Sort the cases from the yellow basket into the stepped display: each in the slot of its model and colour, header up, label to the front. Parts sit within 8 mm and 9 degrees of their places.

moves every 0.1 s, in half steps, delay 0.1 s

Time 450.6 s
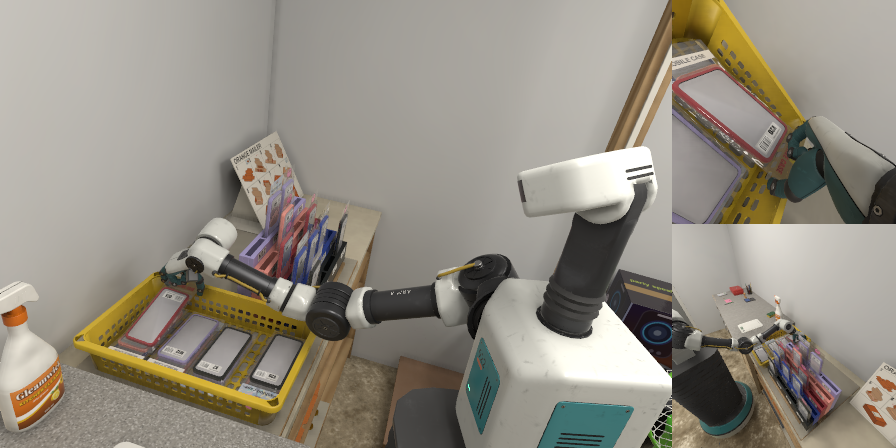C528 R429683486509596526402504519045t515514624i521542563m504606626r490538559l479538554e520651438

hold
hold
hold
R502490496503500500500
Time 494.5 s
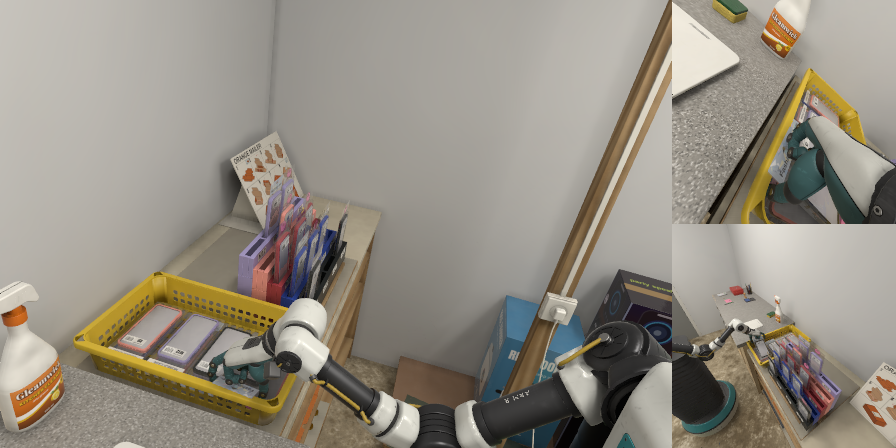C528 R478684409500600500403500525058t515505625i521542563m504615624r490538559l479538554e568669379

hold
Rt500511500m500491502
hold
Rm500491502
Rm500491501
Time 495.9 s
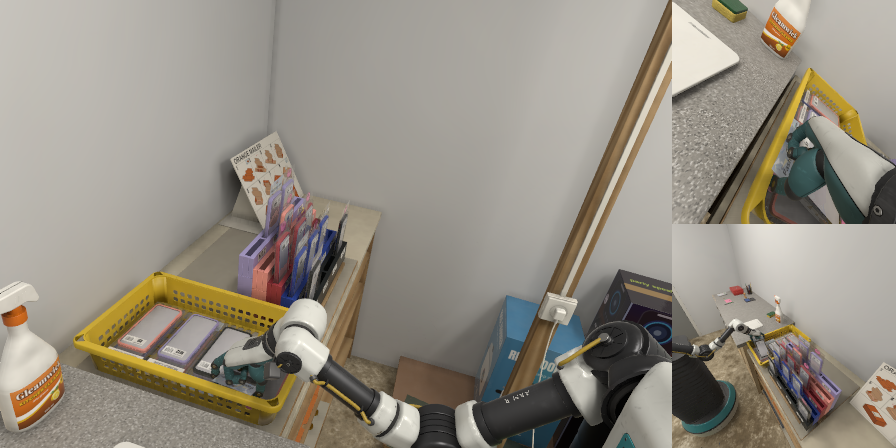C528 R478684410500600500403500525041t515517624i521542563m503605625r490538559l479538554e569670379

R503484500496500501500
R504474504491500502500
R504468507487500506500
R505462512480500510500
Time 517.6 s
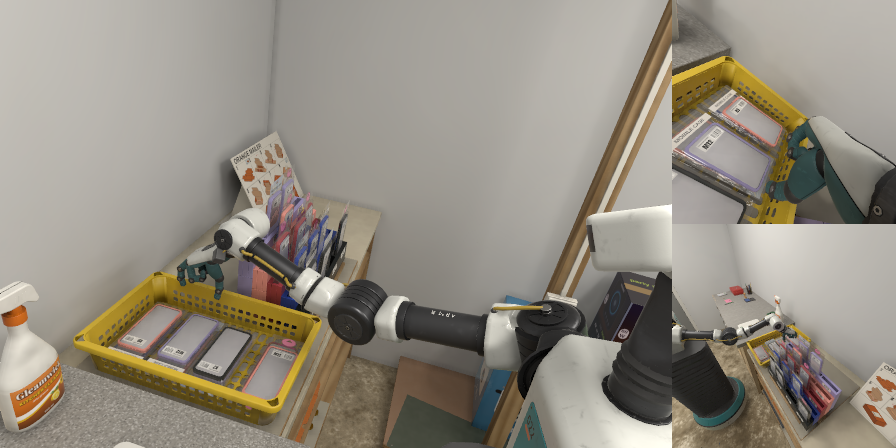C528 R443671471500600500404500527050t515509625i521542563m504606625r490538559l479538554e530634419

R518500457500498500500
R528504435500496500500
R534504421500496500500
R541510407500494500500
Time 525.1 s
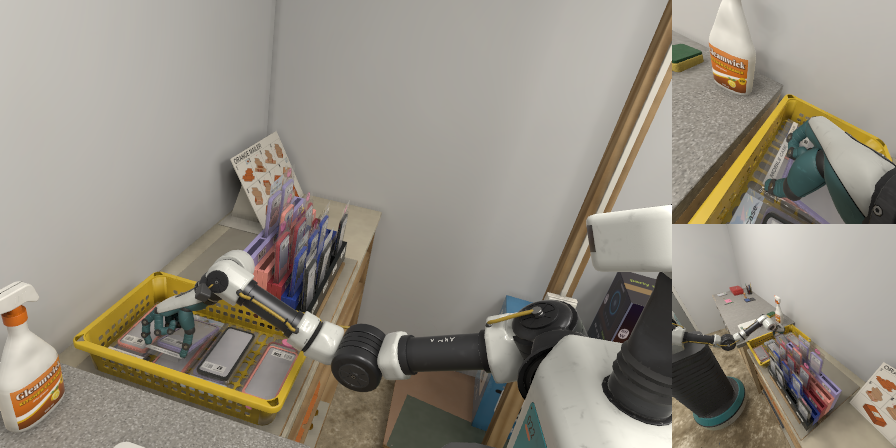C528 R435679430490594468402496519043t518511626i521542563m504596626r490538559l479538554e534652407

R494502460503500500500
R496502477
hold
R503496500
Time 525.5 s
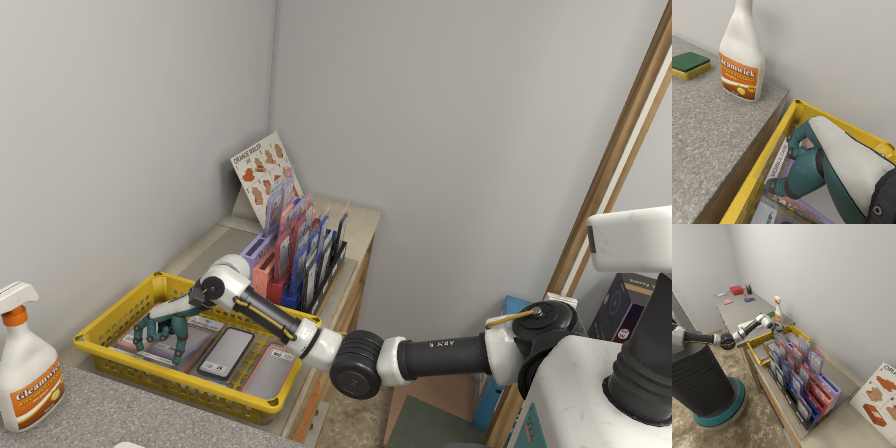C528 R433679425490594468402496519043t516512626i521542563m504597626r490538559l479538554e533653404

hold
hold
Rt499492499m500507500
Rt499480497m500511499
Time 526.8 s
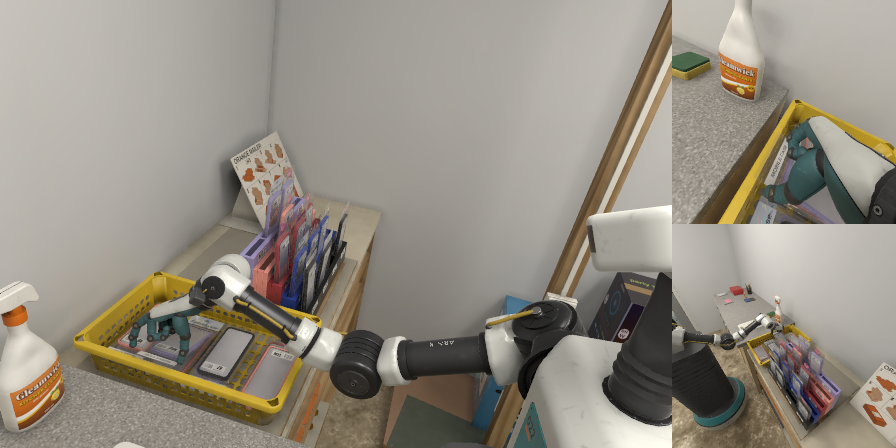C528 R434679425490594468402496519058t515505624i521542563m504615624r490538559l479538554e533653404

hold
R502498496506500497500
R502498493513498496500
R501498489517498495500
R501498486519498494500
R501500486520500493500
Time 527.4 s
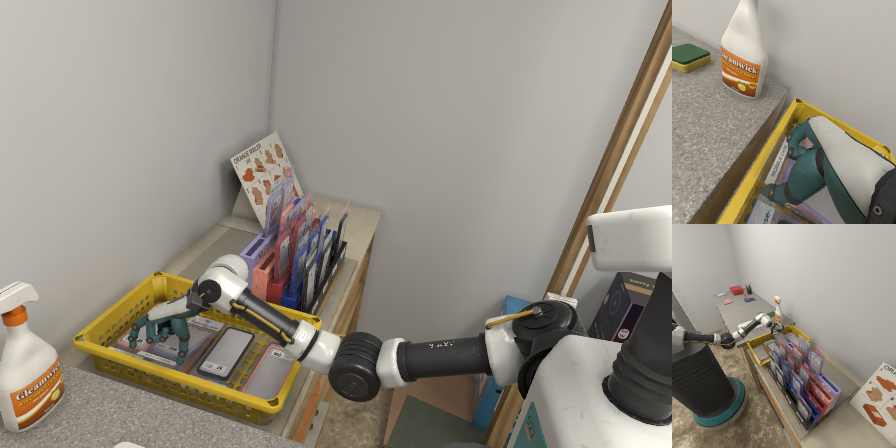C528 R434679425492596474402497518058t515505624i521542563m504615624r490538559l479538554e532653402

R502502487522500494500
R502502487520498495500
R502502490520498495500
R502512493
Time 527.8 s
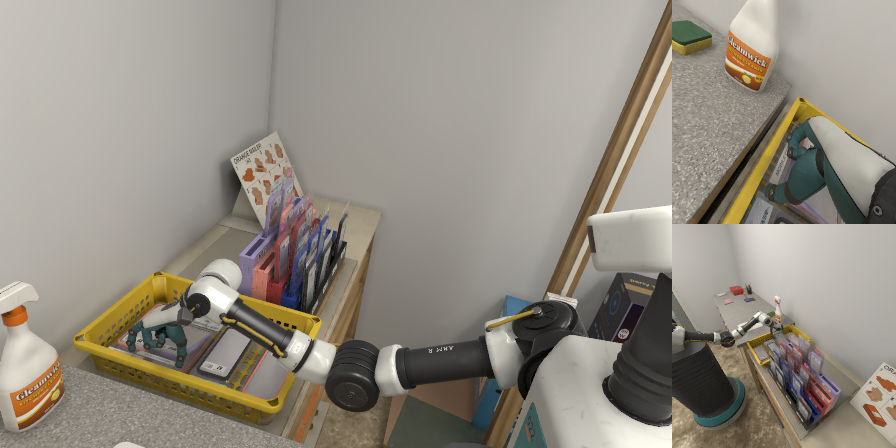C528 R434680423497599488401499517058t515505624i521542563m504615624r490538559l479538554e531653396

R502520493507500499500
R503518497
R501504499501500499500
hold
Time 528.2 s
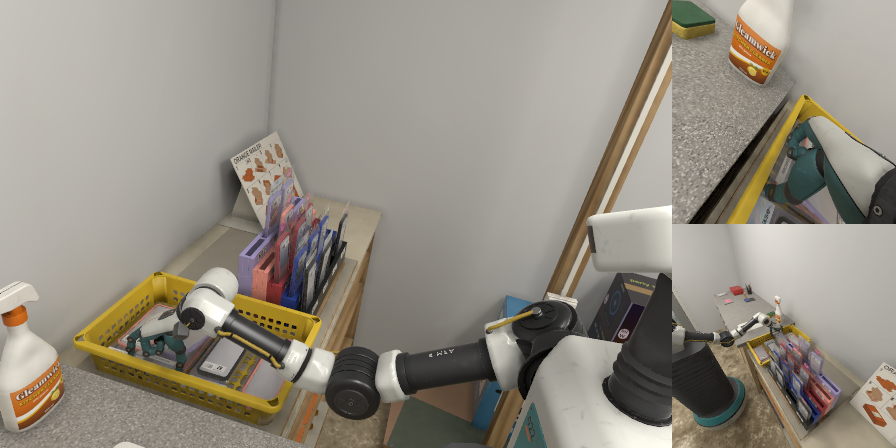C528 R434684422498600494401499517058t515505624i521542563m504615624r490538559l479538554e531654394

hold
hold
Rt500511500m500491502
hold
Rt500509500m500491502
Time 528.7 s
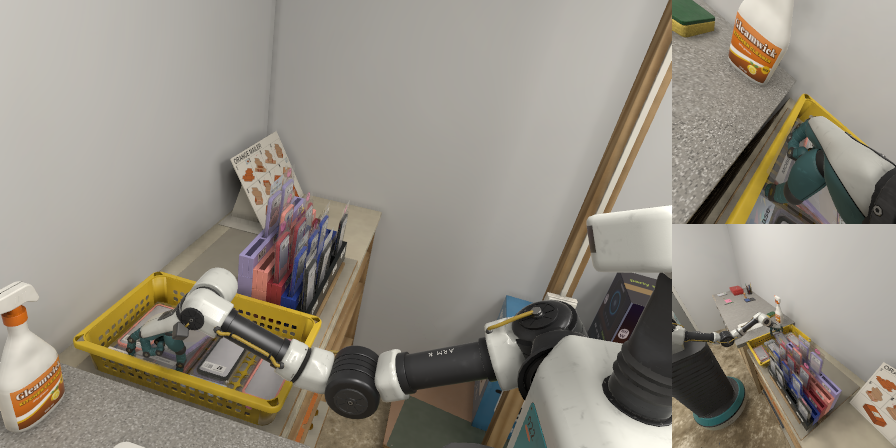C528 R434684422499600494401500517056t515507624i521542563m504613625r490538559l479538554e530654394

Rt500504500m500491501
Rt500505500m500491501
Rt500507500
Rt500510499
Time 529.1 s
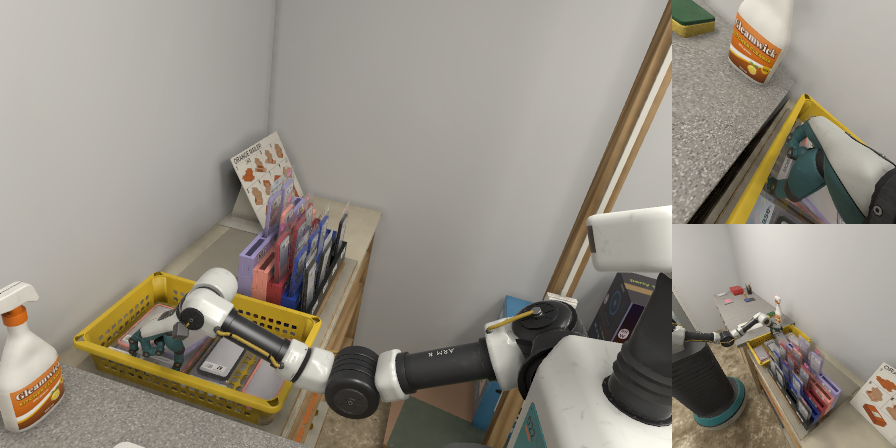C528 R434684422499600494401500517045t515513625i521542563m504604626r490538559l479538554e530654394

Rt500512499
Rt500513498
hold
hold
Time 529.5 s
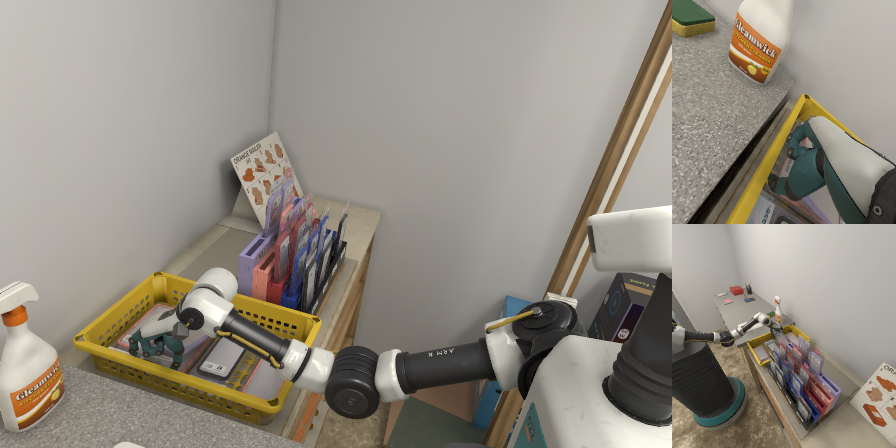C528 R434684422499600494401500517040t515519624i521542563m503605626r490538559l479538554e530654394

R501490499499500501500
R503484500497500503500
R504474504491500505500
R505468509486500505500
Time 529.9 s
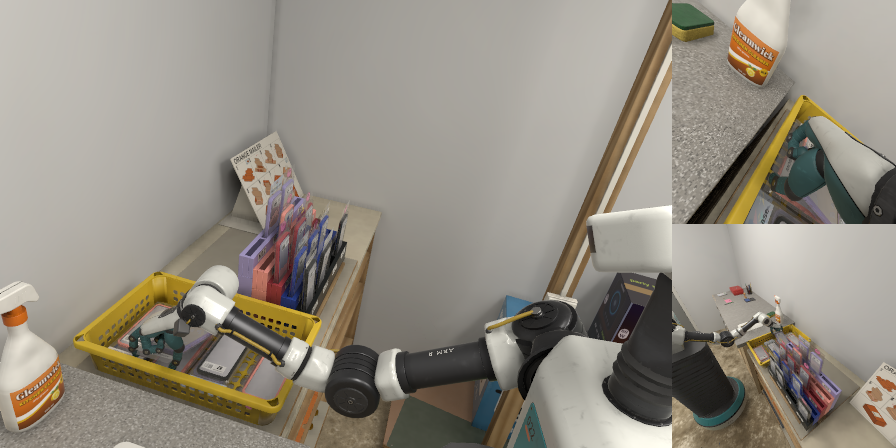C528 R434682423498600493401499517039t516520624i521542563m503606625r490538559l479538554e530654394

R506462516480500507500
R509456522477500510500
R510456526471500513500
R511452530467500514500
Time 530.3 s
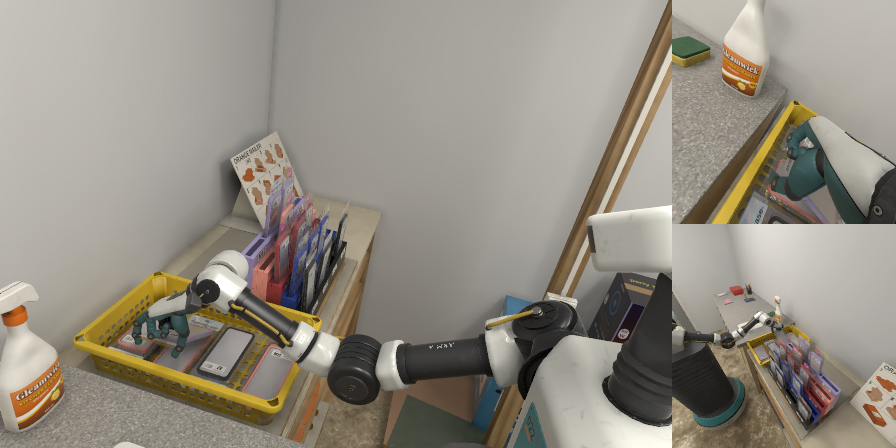C528 R435675426492597478402495517039t516520624i521542563m503606625r490538559l479538554e532653401

R512448535467498514500
R515446538465498512500
R515446538467500511500
R514448536468500510500
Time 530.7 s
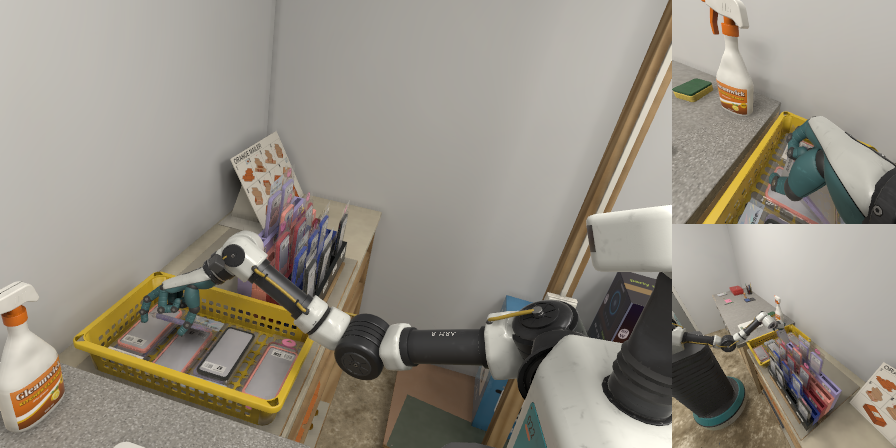C528 R437665433484588456402491518039t516520624i521542563m503606625r490538559l479538554e535650413

R511452530474500510500
R511456528477500507500
R510460523481500506500
R509454522486500505500
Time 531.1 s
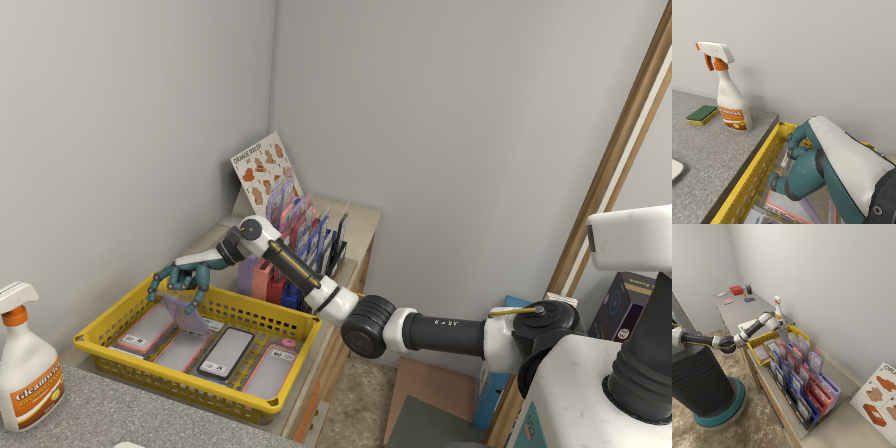C528 R438656439479578441403489520039t516520624i521542563m503606625r490538559l479538554e538645422

R509446522486504505500
R510432526486506505500
R514420533487512506500
R513410539488518505500
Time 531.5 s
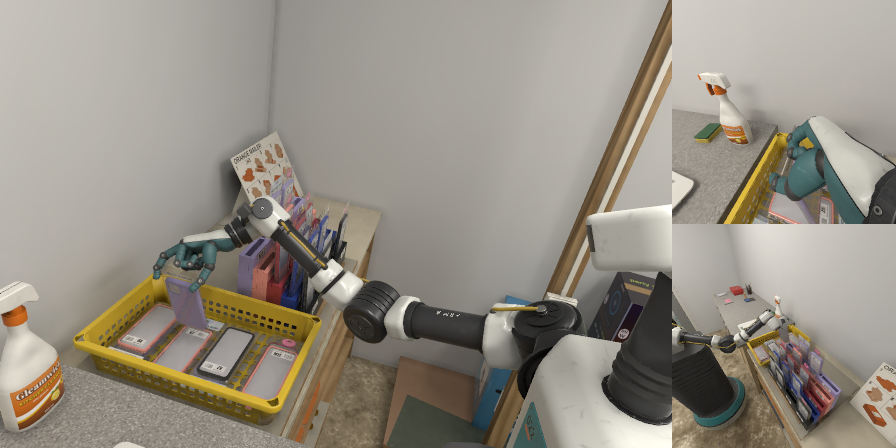C528 R439645444475570434404488524039t516520624i521542563m503606625r490538559l479538554e539640427

R515404543490524507500
R516404548491530508500
R517412546492534509500
R519416548494536508500
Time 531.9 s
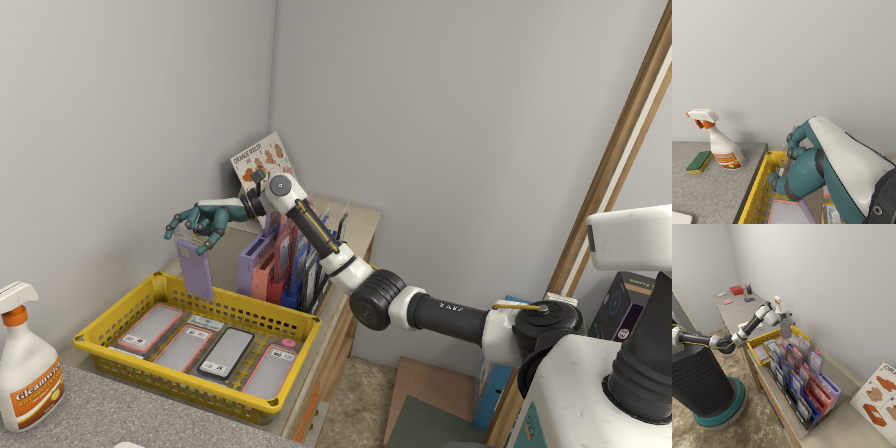C528 R442626454459564435410485542039t516520624i521542563m503606625r490538559l479538554e542636432

R520420546495538507500
R520424544495538507500
R520428541495538507500
R522432539497538508500
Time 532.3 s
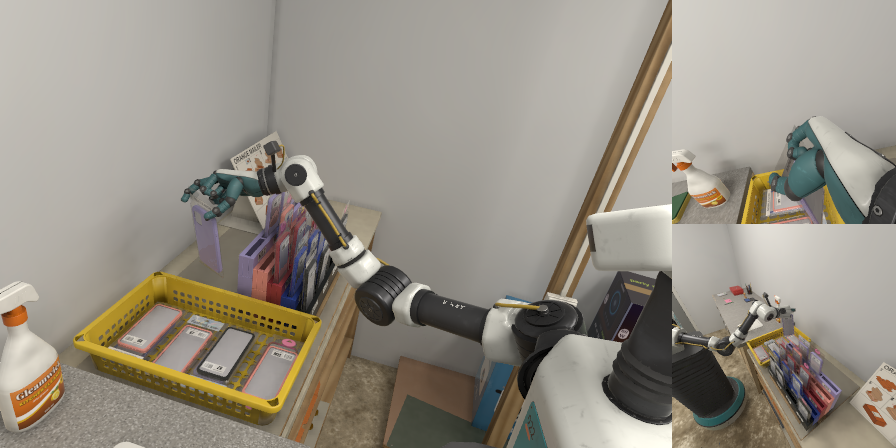C528 R445611464440559446425483565039t516520624i521542563m503606625r490538559l479538554e544635435

R523432538497538508500
R523432538497538508500
R525434537495538510500
R525436537497538511500
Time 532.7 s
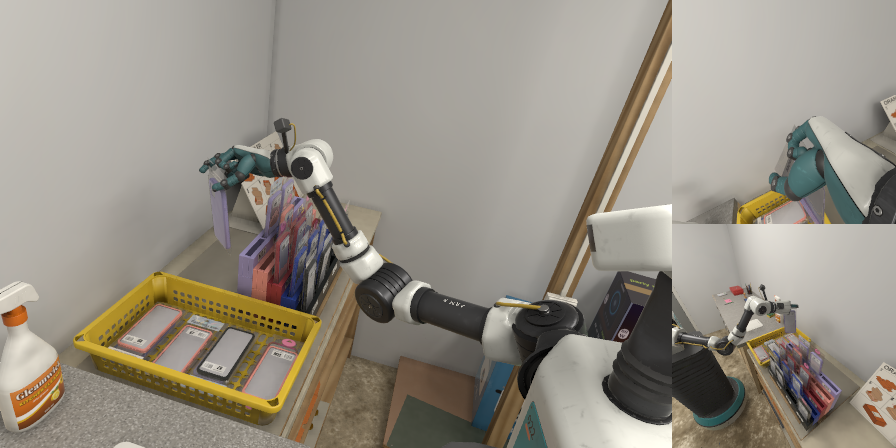C528 R448597474425554463446482582039t516520624i521542563m503606625r490538559l479538554e544634436

R526438535498538510500
R526438535498538510500
R528440534497538511500
R528440534497538511500
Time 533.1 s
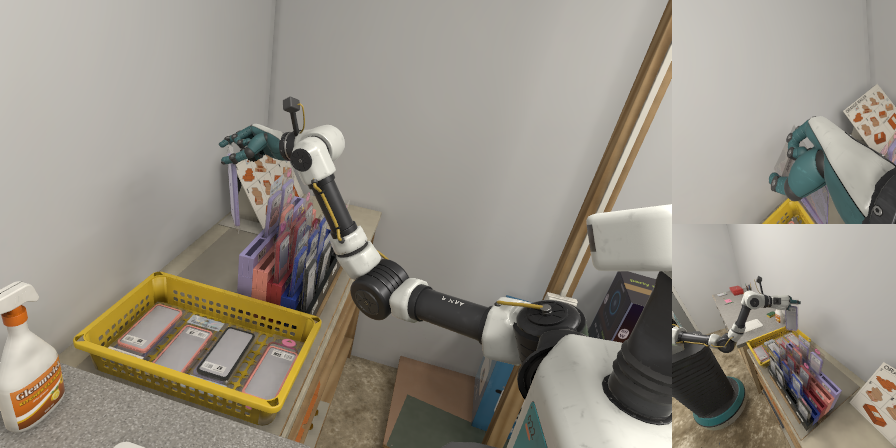C528 R453585483414548484472481594039t516520624i521542563m503606625r490538559l479538554e542631435

R529442533495538510500
R529442533497538511500
R529444530497536511500
R531444531498536510500
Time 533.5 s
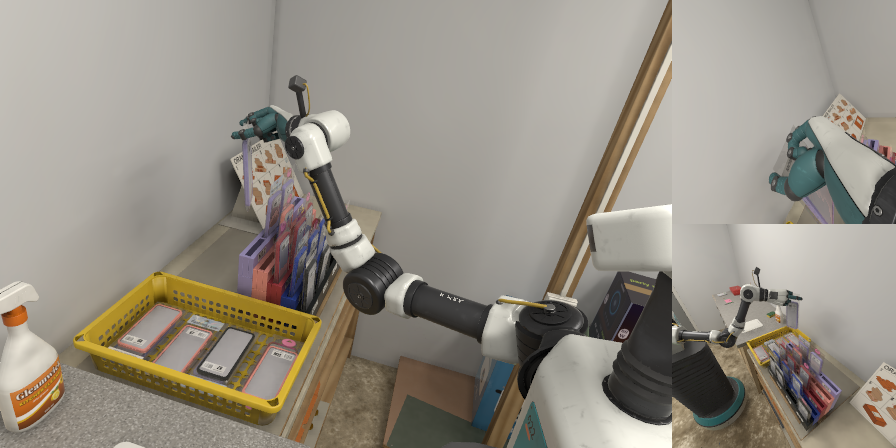C528 R458574491409541506499483598039t516520624i521542563m503606625r490538559l479538554e537626432

R528450528498534510500
R524458524500528508500
R517468517500520506500
R512478508498514504500
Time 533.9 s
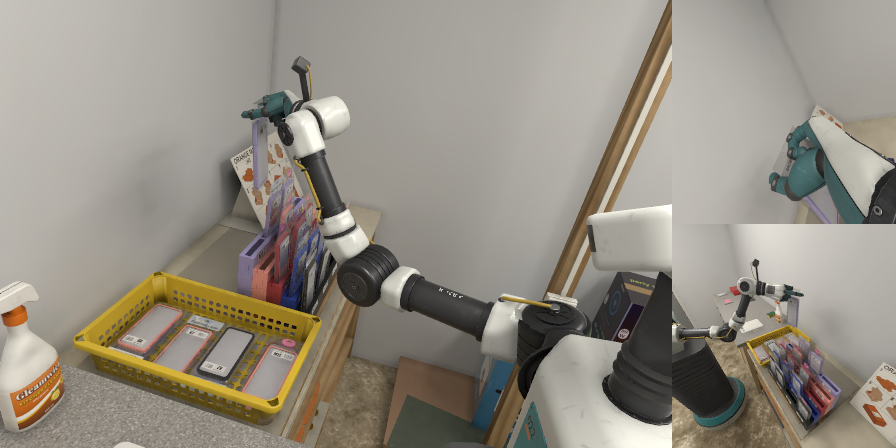C528 R463565498410535525521485597039t516520624i521542563m503606625r490538559l479538554e533620429

R507488502
R504492499
hold
R503496497
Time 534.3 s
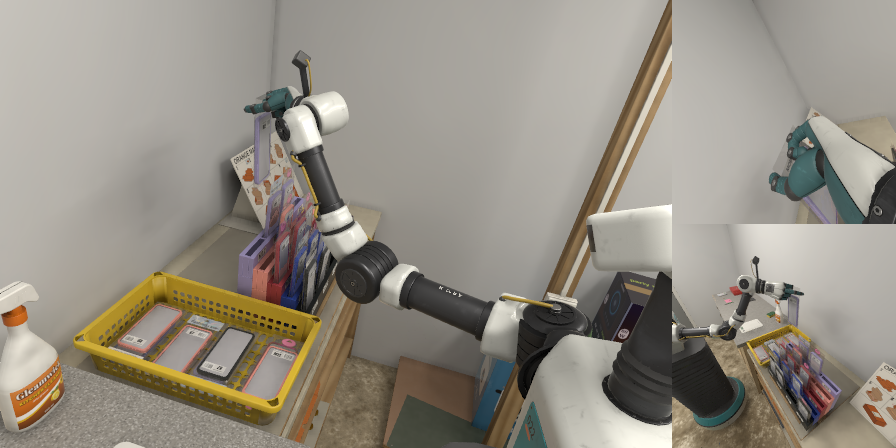C528 R464563499411534529525486596039t516520624i521542563m503606625r490538559l479538554e532617428

hold
hold
hold
R502506496501502501500
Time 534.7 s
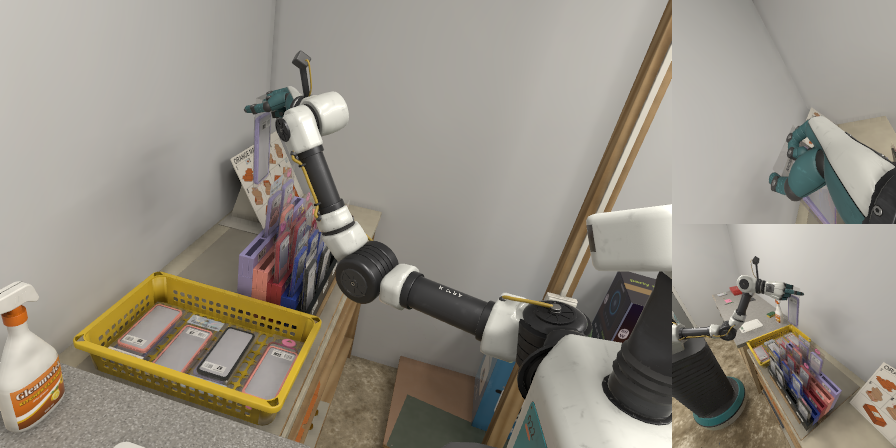C528 R464563499410534529525486596039t516520624i521542563m503606625r490538559l479538554e532617428

R500520494
R499542493501504501500
R498558491503504503500
R498574491504504502500
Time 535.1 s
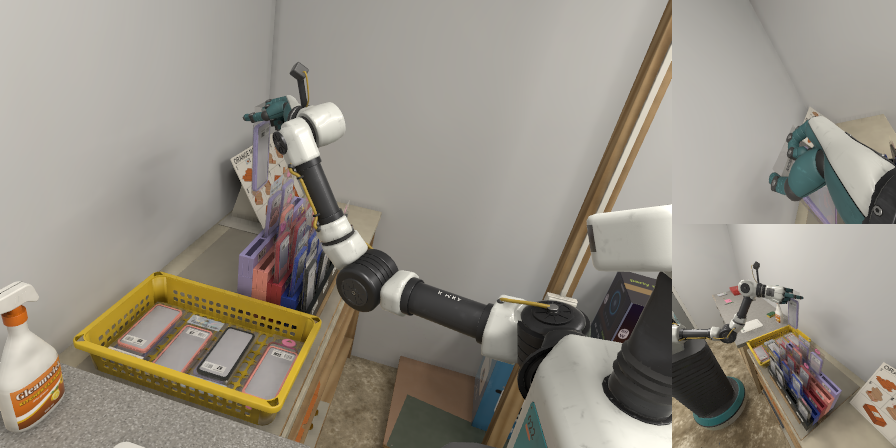C528 R464569499411533531527485595039t516520624i521542563m503606625r490538559l479538554e533622428

R498580491506504500500
R499578490507502499500
R499576487507500499500
R501570489
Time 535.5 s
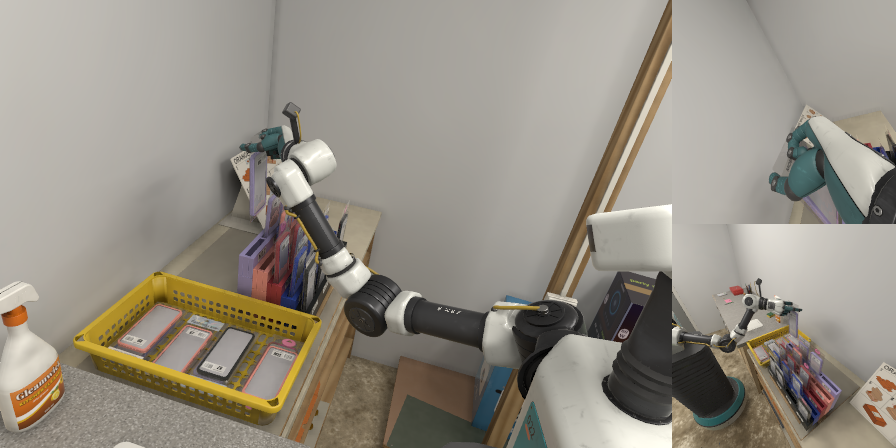C528 R463586497411532534529481594039t516520624i521542563m503606625r490538559l479538554e539637429

R499566490504500499500
R500558492504500499500
R500548492504500499500
R500532494
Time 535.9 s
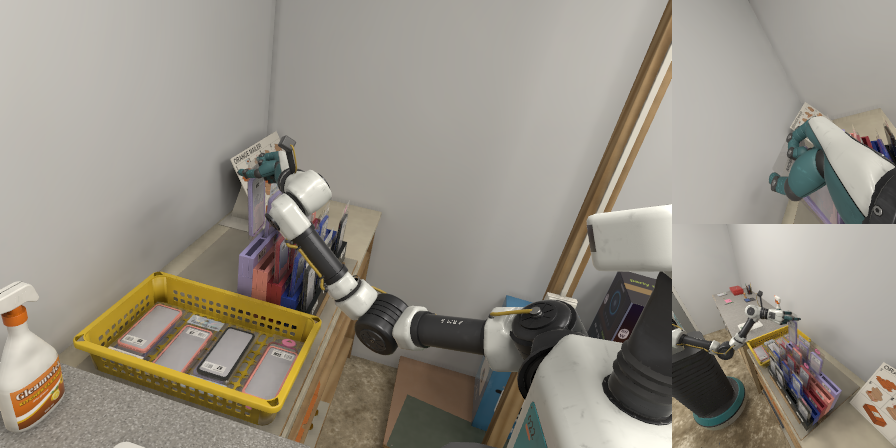C528 R463600496412531535529478593039t516520624i521542563m503606625r490538559l479538554e546648429

R500520494
R502506496
R502502496
hold
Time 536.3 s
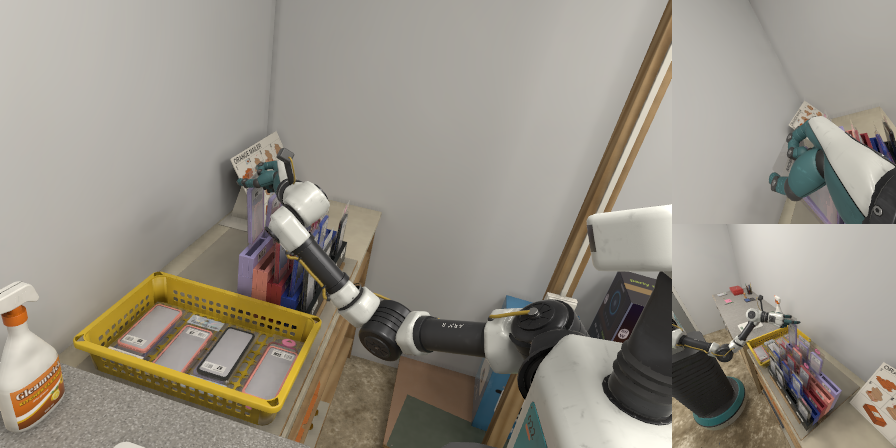C528 R463604496412531535529478593039t516520624i521542563m503606625r490538559l479538554e548652428

hold
hold
R503494497
hold
R504494496500498500500
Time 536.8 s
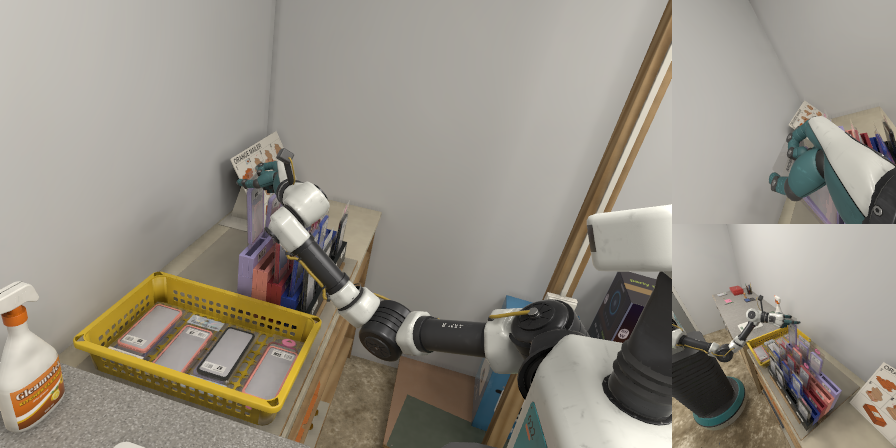C528 R463604496412531535529478593039t516520624i521542563m503606625r490538559l479538554e548652428

R504500496
R503504497
R502508496
R502508496
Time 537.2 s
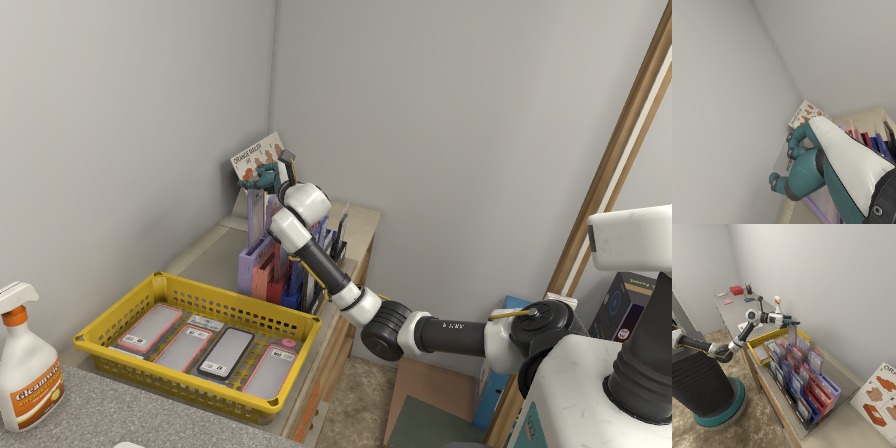C528 R463605496411531534528478593039t516520624i521542563m503606625r490538559l479538554e549652429

R502508496
R500506494
R500502492
R502502496499500501500
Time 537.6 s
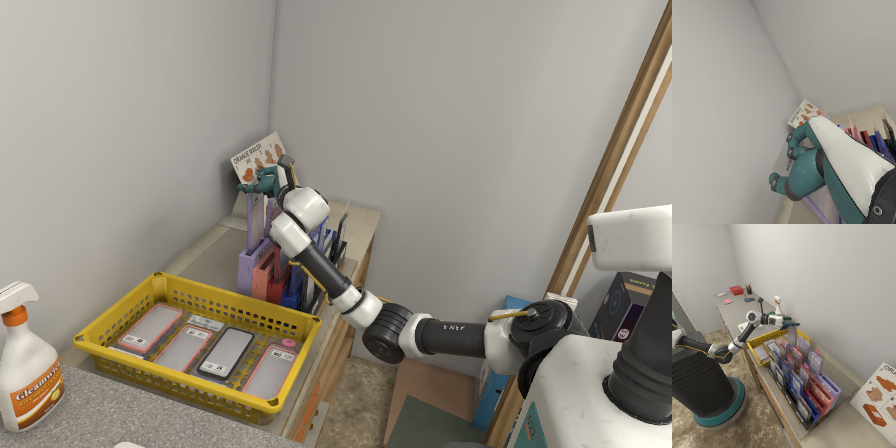C528 R463607495411531534528478593039t516520624i521542563m503606625r490538559l479538554e550653429

R504502502496500501500
R504504507494500503500
R504502507494500503500
R507502507494500503500
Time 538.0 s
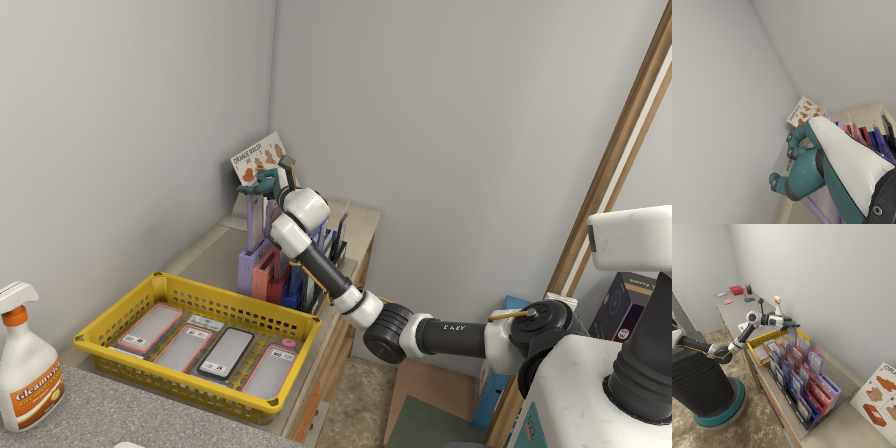C528 R463609496411531533528481594039t515520624i521542563m503606625r490538559l479538554e551654429

R507502507496500501500
R507502507494500500500
R505504506496500501500
R505504503496500501500
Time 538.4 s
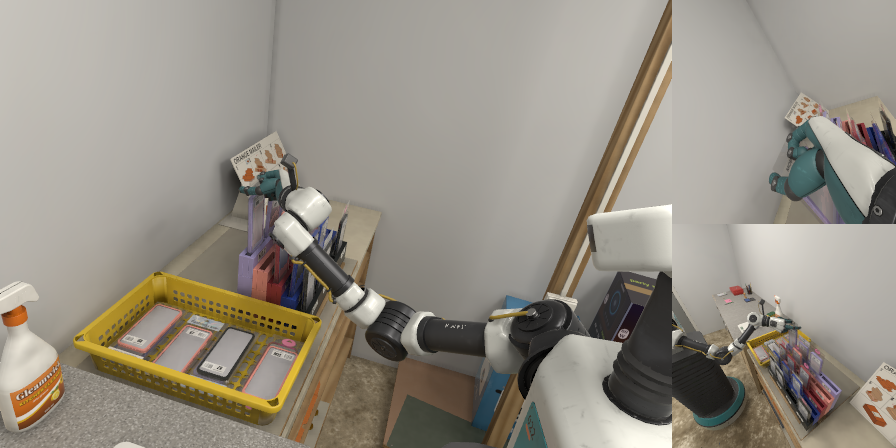C528 R464610498411532532529485595039t515520624i521542563m503606625r490538559l479538554e552653430

R504506502
R507504502
R507506499
R510506496
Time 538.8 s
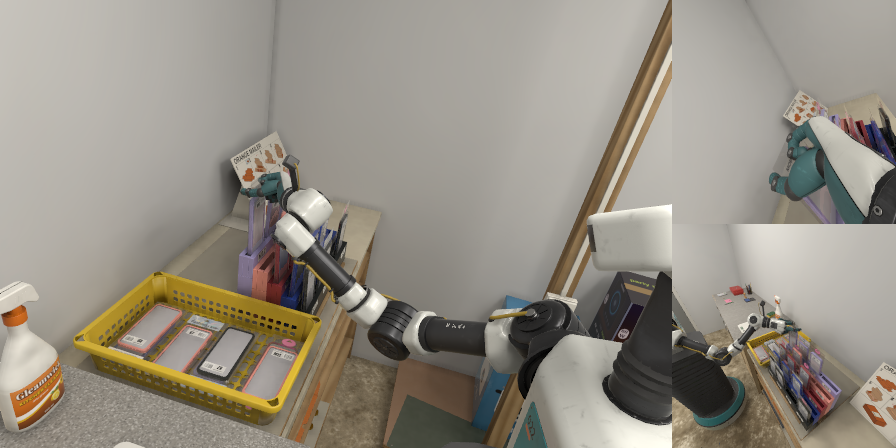C528 R464612499411532531529487595039t515520624i521542563m503606625r490538559l479538554e554653431

R512504495
R512504495
R509504495
R509504495
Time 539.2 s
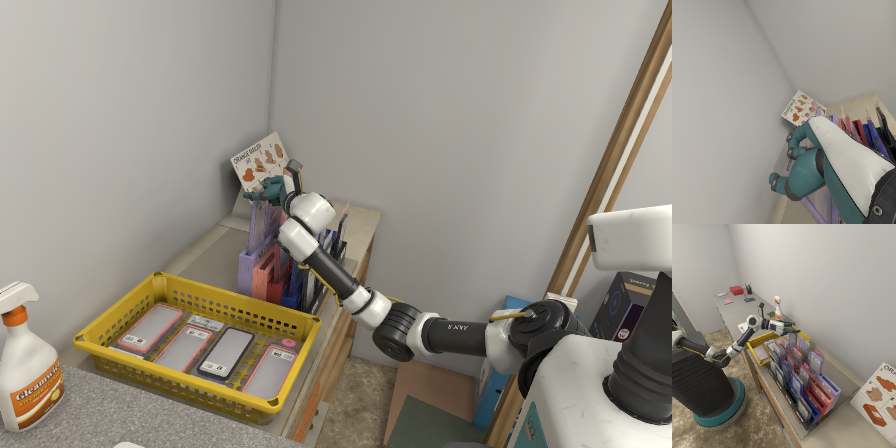C528 R466614499411532532529486595039t515520624i521542563m503606625r490538559l479538554e556655432

R509504495
R509506495
R509506495
R506506497
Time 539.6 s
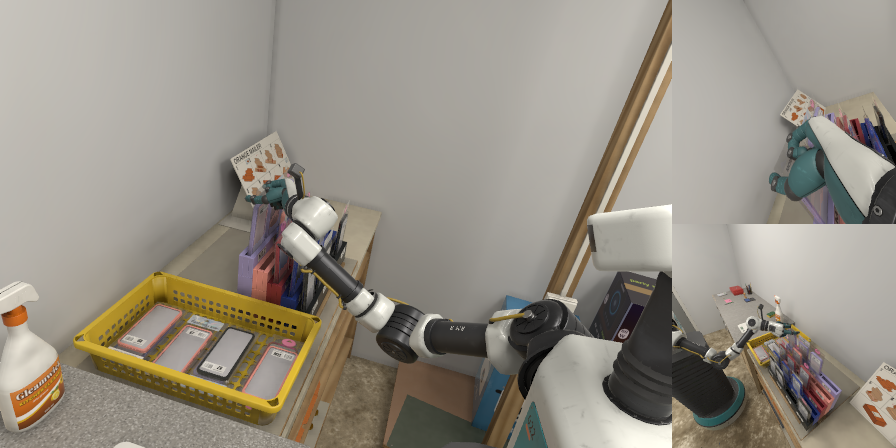C528 R468616498411532532529486595039t515520624i521542563m503606625r490538559l479538554e559656433

R503508497
R500508497
R499508499
R499506499
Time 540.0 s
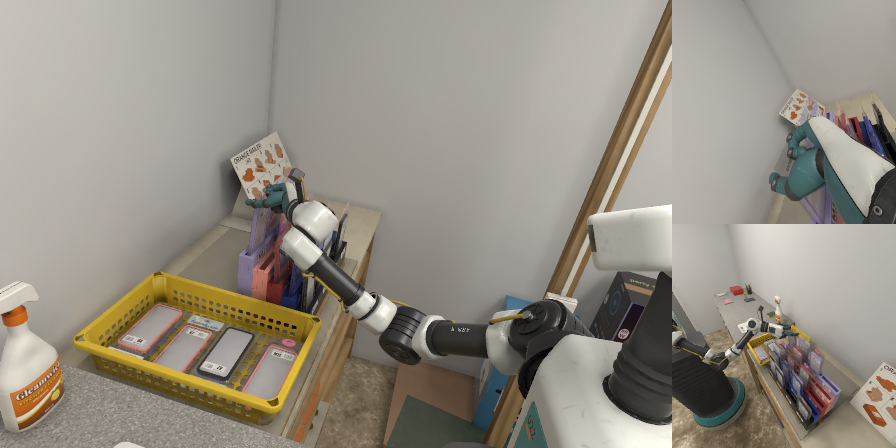C528 R468618498411532531529487595039t515520624i521542563m503606625r490538559l479538554e560657433

R496506498
R496506498
R496506498
R499506499
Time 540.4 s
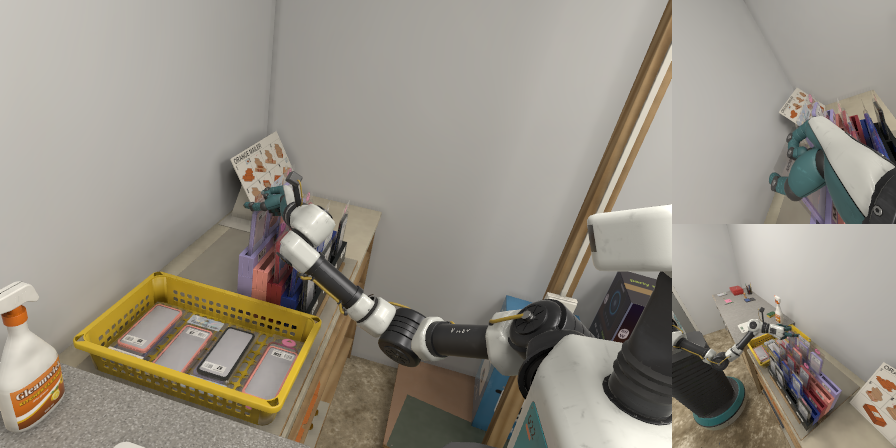C528 R467620499411532532529486595039t515520624i521542563m503606625r490538559l479538554e560658432

R500504497
R502502496
R502502496
R503504497
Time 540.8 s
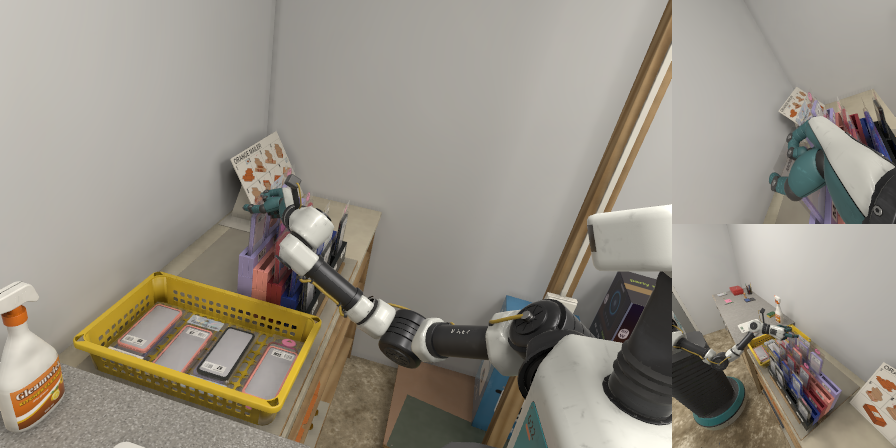C528 R466622499411532532529486595039t515520624i521542563m503606625r490538559l479538554e560659432

R503506497
R500494497
hold
R500492497
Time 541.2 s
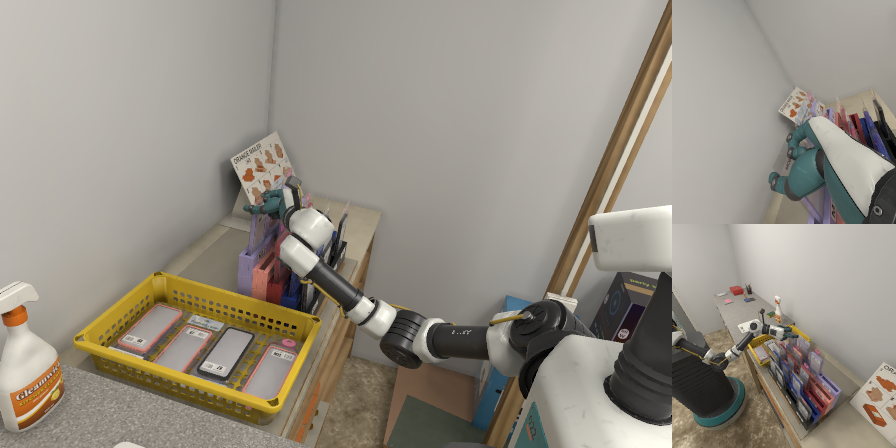C528 R466622499411532532529486595039t516520623i521542563m504607625r490538559l479538554e561659432

hold
hold
hold
Rt500488500m500506499
Rt501484500m500508498
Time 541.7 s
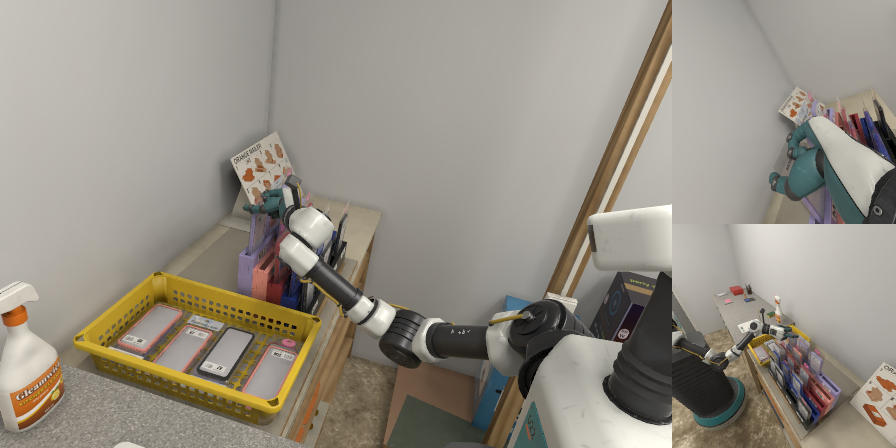C528 R466622499411532532529487595039t516520623i521542563m503607625r490538559l479538554e560659432

Rt502486500m500509498
Rt501492500m500505499
Rt499501500m500500501
Rt499505500m500497501
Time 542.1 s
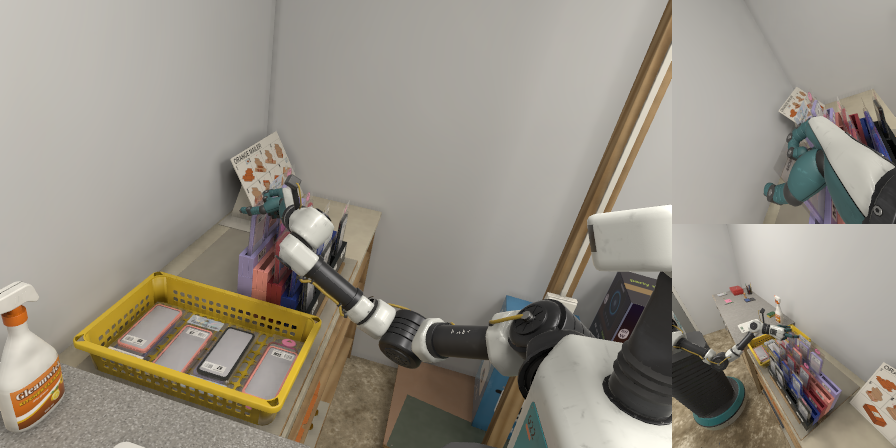C528 R466622499411532532529486595059t517505624i521542563m503615624r490538559l479538554e560659432

hold
hold
hold
R507476496
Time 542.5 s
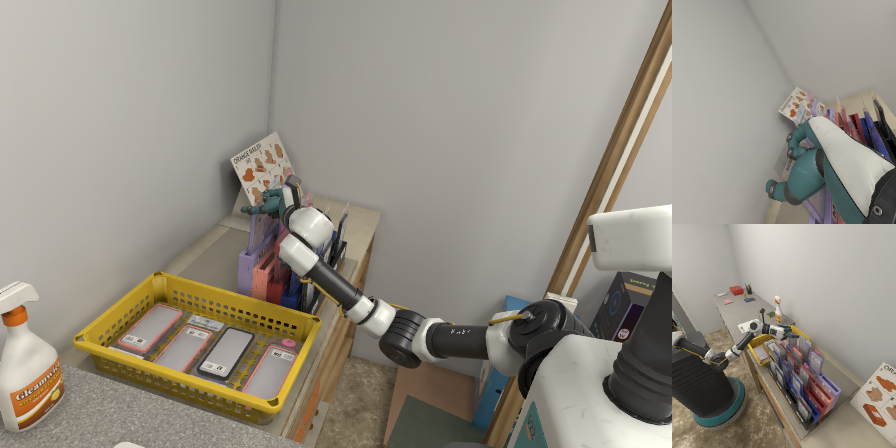C528 R466622499411532532529486595052t516510624i521542563m503612625r490538559l479538554e560659432

R515454492
R529428487
R536420484500498497500t499499501
R523430469503488489500m501501500
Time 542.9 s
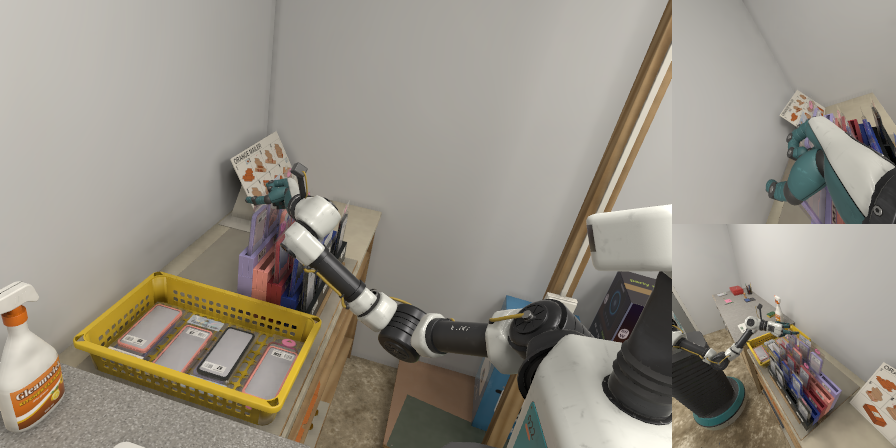C528 R470613498411532532529486595052t516510624i521542563m503612625r490538559l479538554e560656434

R501452456507480478500t499498501
R479476449509474471500
R466492450509474471500
R462506454509474471500
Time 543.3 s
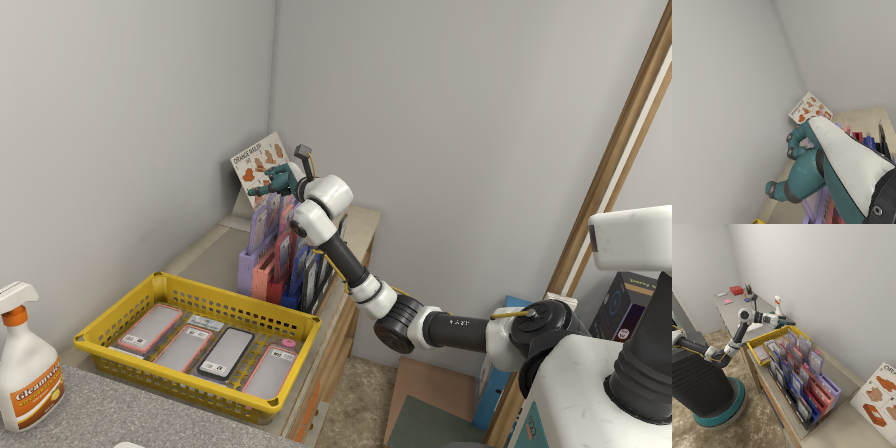C528 R469605489413545521512479597054t515508625i521542563m504613625r490538559l479538554e557652435

R462512454510474472500
R464516457510474472500
R464520457510474472500
R464530460510472472500
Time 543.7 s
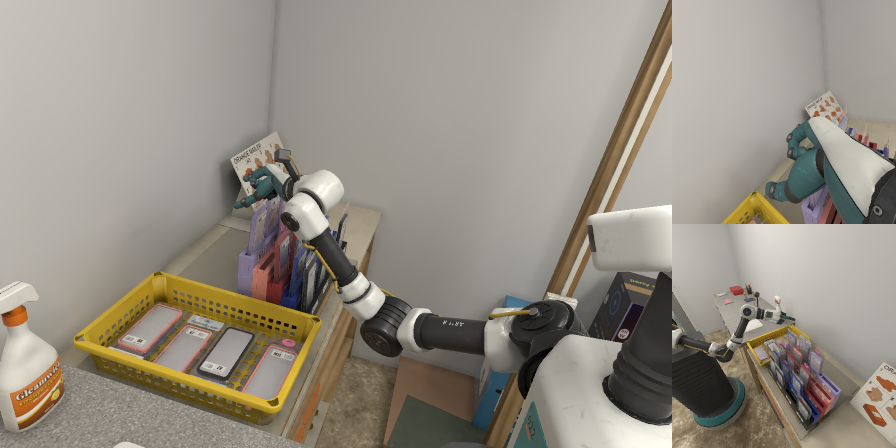C528 R461609480421560509490472596055t515508625i521542563m504613625r490538559l479538554e549650430

R465538461510474472500
R468544464510474472500
R467546466510474472500
R466548468510472472500
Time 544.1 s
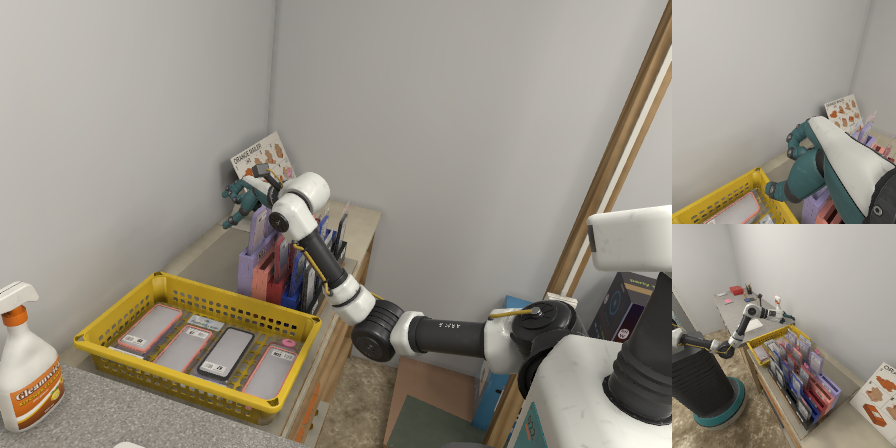C528 R454619473433575500467470590055t515508625i521542563m504613625r490538559l479538554e544650425

R468552470510472472500
R471554470510472475500
R471556470510472475500
R471558470510472475500
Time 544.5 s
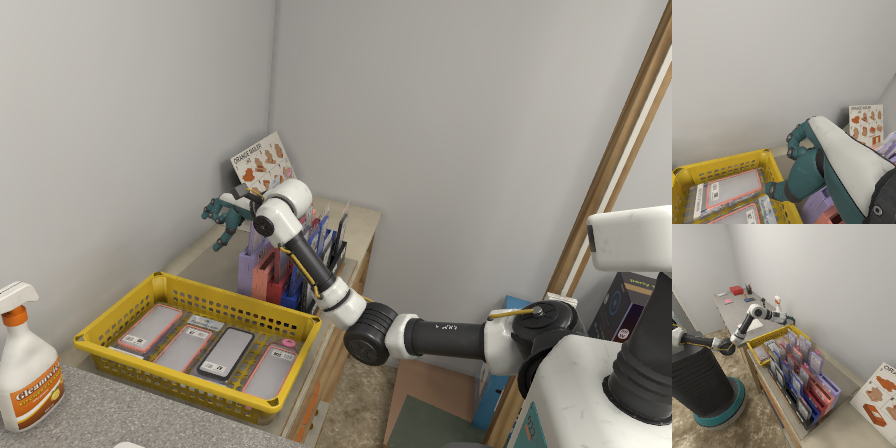C528 R448631467450586494444473579055t515508625i521542563m504613625r490538559l479538554e540649421

R472558472513472475500
R473560470511472477500
R476560470511470477500
R476562470511470477500
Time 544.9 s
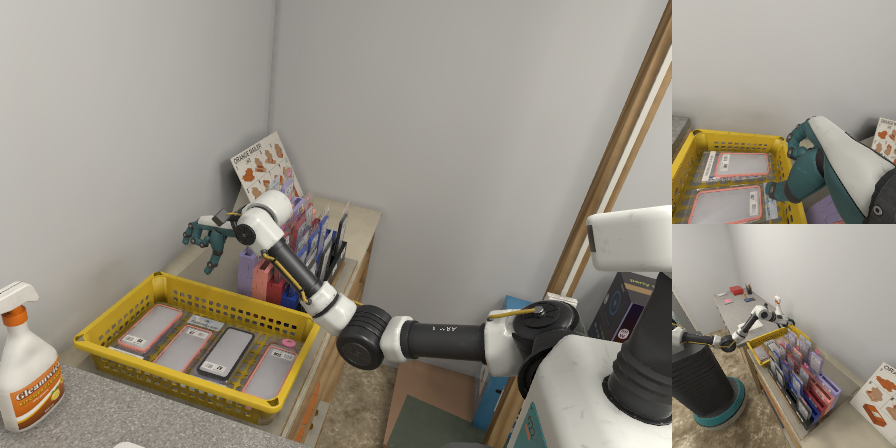C528 R443644461467594492426479564055t515508625i521542563m504613625r490538559l479538554e536647417

R476562470511470477500
R476564468511470477500
R481562466511470477500
R482558468511472479500
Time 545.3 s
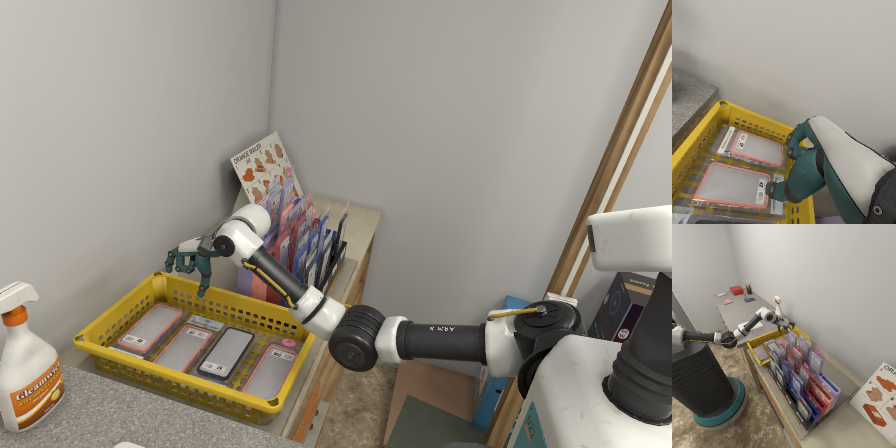C528 R438658455485599494411489545055t515508625i521542563m504613625r490538559l479538554e532645412

R486552472509476484500
R490542477506480486500
R495532483506486489500
R498512489503492495500
